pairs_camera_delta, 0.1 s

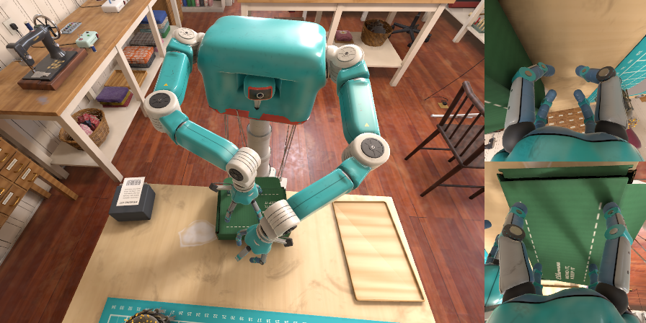R 6 141 726, 1 62 79, 72 -55 42, 126, tips 0 -73 123, 73 0 123, 0 74 123, -73 0 123. L 12 279 692, -40 65 65, 63 71 -31, 46, tips 0 30 123, 30 0 123, 0 -30 123, -30 0 123. Base. Camera 1683, -2 -58 -81

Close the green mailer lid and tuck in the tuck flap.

R: position x=+0 y=-17 z=-15 rotation rx=-2.4 ry=+0.1 rz=-0.1 thumb thumb_x=+0 thumb_y=-1 thumb_z=+0 index index_x=+0 index_y=+0 index_z=+0 middle middle_x=+0 middle_y=+0 middle_z=+0 ring ring_x=+0 ring_y=+0 ring_z=+0 | L: position x=+0 y=+0 z=+1 index index_x=+0 index_y=+0 index_z=+0 middle middle_x=+0 middle_y=-1 middle_z=+0 ring ring_x=-1 ring_y=+0 ring_z=+1
